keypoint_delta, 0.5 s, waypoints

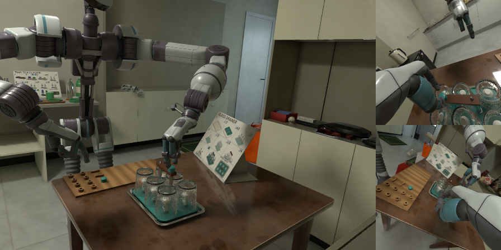R -391 378 848, 0 100 -1, 84 0 54, 0, tips 44 96 117, 40 136 150, 7 50 80. L -32 378 938, -2 100 -5, 46 5 88, 13, tips 23 -35 154, 23 -81 155, 9 -55 79. Base. Camera 572, 2 24 97, 100 -7 0

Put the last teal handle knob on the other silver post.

R500500500498499500498499500t500500500i500500500m500500500 L433480535506501511498501495t499506500i499494500m499500512 B500500500
